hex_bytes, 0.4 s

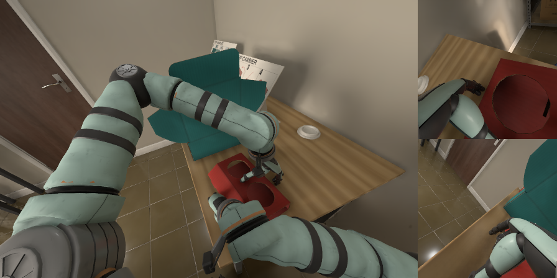R -35 429 151, -1 100 2, -44 -2 90, 61, tips 13 -11 103, 13 89 104, 6 37 62. L 95 405 231, -40 92 -5, -91 -40 -9, 81, tips 14 19 99, 18 -97 100, 4 -98 101. Base. Head 34 29. Camera 1247, -10 66 74, 99 15 0

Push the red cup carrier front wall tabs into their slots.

6898087FF8008008003EE800800800800800800800800800800800800800800800000800800800800800800800800800800800800800800
